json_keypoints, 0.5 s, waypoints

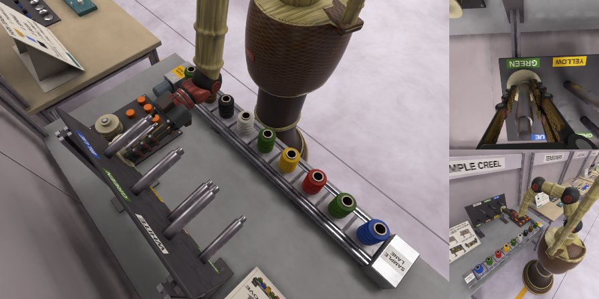R 717 301 246, 93 29 -21, -30 95 0, 36. Base. Camera 617 723 820, -19 -47 -86, -91 41 -2
{"arm": {"points": [605.3, 266.1, 271.9, 725.6, 274.8, 246.4, 708.7, 328.1, 246.2]}, "base": [0.0, 0.0, 0.000]}

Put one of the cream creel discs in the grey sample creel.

{"arm": {"points": [608.0, 266.9, 272.0, 730.7, 267.9, 246.7, 708.9, 336.6, 246.6]}, "base": [0.1, -0.1, 0.000]}
